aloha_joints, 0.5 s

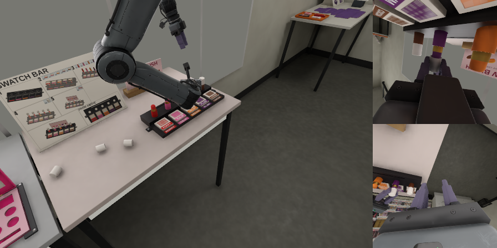R joints 85 3 -124 61 -76 21 -62, 480 -115 204, -29 -18 -94, 51 -86 0, 36. L joints 24 36 -115 96 53 -10 -144, 278 24 105, 66 -65 -37, 70 71 -1, 27. Torso joints 669. Base. Camera -345 612 598, 56 -49 -67, -68 -73 -4
[0.412, 0.637, -2.016, 1.682, 0.932, -0.167, -2.511, 0.29, 1.484, 0.047, -2.156, 1.063, -1.321, 0.367, -1.091, 0.39, 0.669, 0.000, 0.000, 0.000]

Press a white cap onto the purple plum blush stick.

[0.396, 0.621, -2.010, 1.634, 0.935, -0.146, -2.496, 0.00, 1.484, 0.047, -2.155, 1.063, -1.321, 0.367, -1.090, 0.39, 0.669, 0.000, 0.000, 0.000]
